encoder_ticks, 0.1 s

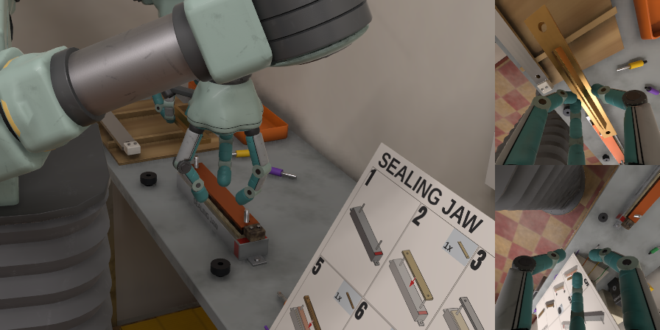R joints 119 25 -107 127 -95 85 -123, 353 -73 199, 0 0 -100, 97 24 0, 41, tips 0 -29 146, 25 14 146, -25 14 147. L joints 77 79 -80 119 -128 109 17, 373 414 93, -2 0 -100, 98 21 -2, 15, tips 0 32 145, 6 -6 144, -3 -5 145. Torso joints 380. Base. Camera 132 -972 688, 24 86 -44, 97 -25 4
3404,2333,833,3497,965,3014,645,41,0,-29,146,25,14,146,-25,14,147,2928,2942,1140,3401,593,3290,2245,15,0,32,145,6,-6,144,-3,-5,145,380,0,0,2048

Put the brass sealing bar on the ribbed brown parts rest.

3404,2333,833,3496,965,3014,644,41,0,-29,146,25,14,146,-25,14,146,2913,3005,1136,3286,614,3249,2088,35,0,-5,125,-28,17,103,33,19,100,380,0,0,2048
